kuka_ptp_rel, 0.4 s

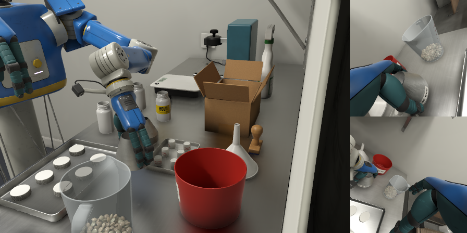R joints 94 75 -66 109 80 -80 58, 584 -195 289, 0 0 -100, 100 0 0, 96, tips 15 -12 123, 21 106 124, 4 106 125. L joints 66 26 -49 81 40 -78 46, 680 -10 83, 0 0 -100, -98 21 -1, 72, tips 15 -5 125, 21 -92 126, 4 -91 125. Torso joints 620. Camera 1174 -379 454, -63 65 -42, 73 68 -4

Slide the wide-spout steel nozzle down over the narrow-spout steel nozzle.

R: PTP_REL {A1 -0.06, A2 0.19, A3 0.06, A4 -0.06, A5 0.12, A6 0.09, A7 -0.21}
L: PTP_REL {A1 -6.43, A2 12.86, A3 3.64, A4 20.17, A5 3.89, A6 -5.80, A7 3.46}
L: GRIP(57.2)
